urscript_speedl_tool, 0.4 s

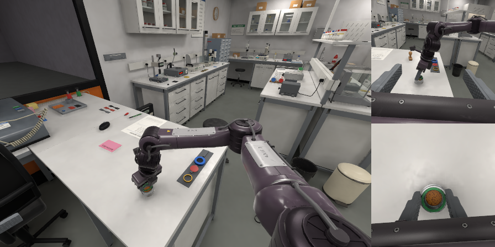R -172 559 422, -23 95 21, 68 0 73, 43. L -305 326 124, 59 7 81, 81 -2 -59, 110. Base. Camera 603, 0 51 86, 100 0 0

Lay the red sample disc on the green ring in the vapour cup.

speedl(in_tool([0.000, 0.000, 0.000, 0.00, 0.00, 0.00]), a=5) # right
rq_move(123) # right
speedl(in_tool([0.000, 0.000, 0.000, 0.00, 0.00, 0.00]), a=5) # left
rq_move(0) # left
set_base([0.000, 0.000, 0.000])
